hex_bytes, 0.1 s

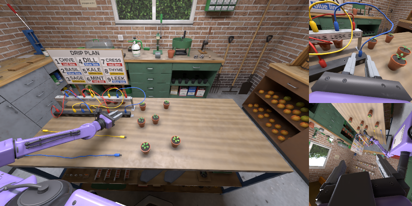R 422 48 72, -65 51 56, -37 44 -82, 94. L -246 528 473, 48 29 83, 85 7 -52, 30. Base. Head 15 42. Camera 609, 0 67 74, 100 0 0

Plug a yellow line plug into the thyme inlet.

8008008008008008000008A97827317E17888DDAF5800800800800800
